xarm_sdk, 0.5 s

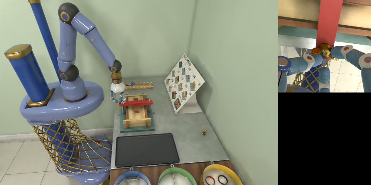R 345 -57 139, 1 1 -100, -40 -92 -2, 21, tips 0 -13 142, 22 6 146, -17 10 146. Base. Camera 420 -879 817, 5 80 -60, 100 -8 -2
arm.set_servo_cartesian([344.9, -56.7, 139.3, -179.0, -0.5, -23.3])
arm.set_gripper_position(127)
arm.move_thumb(0.0, -12.7, 142.5)
arm.move_index(22.3, 6.4, 146.2)
arm.move_middle(-17.3, 10.0, 145.9)
base.move(0.0, 0.0, 0.0)

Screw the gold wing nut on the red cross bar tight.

arm.set_servo_cartesian([347.4, -51.9, 138.3, -179.2, -0.1, -44.9])
arm.set_gripper_position(158)
arm.move_thumb(0.0, -21.2, 145.8)
arm.move_index(17.8, 10.4, 146.1)
arm.move_middle(-18.2, 11.0, 145.9)
base.move(0.2, 0.0, 0.0)
